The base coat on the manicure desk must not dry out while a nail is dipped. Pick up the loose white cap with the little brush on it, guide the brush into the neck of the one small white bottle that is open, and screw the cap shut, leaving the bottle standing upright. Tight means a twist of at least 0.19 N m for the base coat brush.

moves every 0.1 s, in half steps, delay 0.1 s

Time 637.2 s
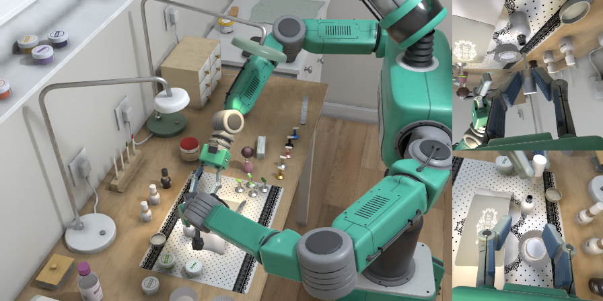C540 R472761517465557426410500543045e540694617 L463756495473568569407500464019e538695403

L502514502
L502516502
L502518502
L502518502
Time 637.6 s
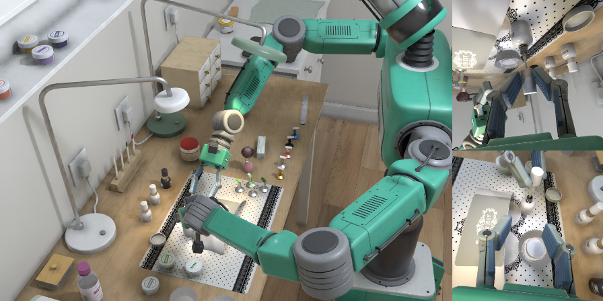C540 R472761517465557426410500543045e540694617 L463761495474568568407501464019e537697404

L504518502
L504514502
L502510502
hold
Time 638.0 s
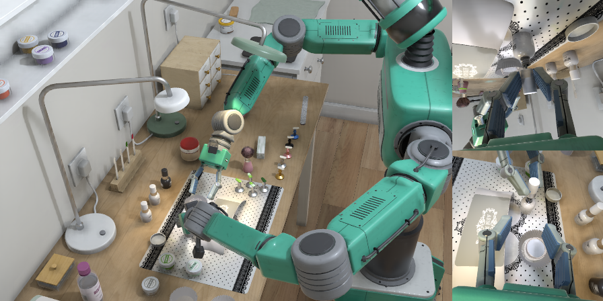C540 R472761517465557426410500543045e540694617 L463765495474568568407501464019e536699405

hold
hold
hold
hold
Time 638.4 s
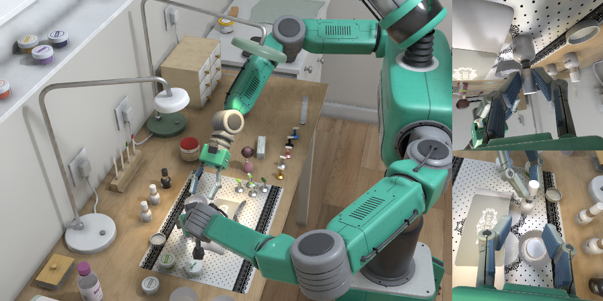C540 R472761517465557426410500543045e540694617 L463766496474568568407500464019e536699405

hold
L502498500502498502500
L504500500
L504502502
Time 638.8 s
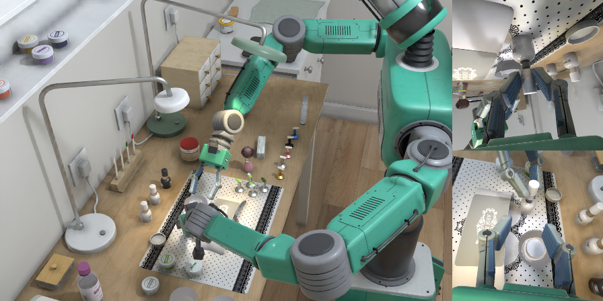C540 R472761517465557426410500543045e540694617 L463766495473568568407500463019e536699405

L502504502
L502508502
L502508502
hold
